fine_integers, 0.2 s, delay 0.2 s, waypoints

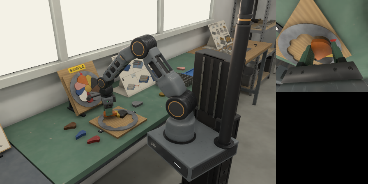R 235 -420 54, 0 0 -100, -26 -97 1, 53. Base. Camera 753 708 755, -49 -76 -43, -84 55 -2
23494,-42037,5411,31094,-4125,-27,5291,0,0,0

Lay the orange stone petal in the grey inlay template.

23494,-42037,5211,31228,-4397,-198,3372,15,-2,-2
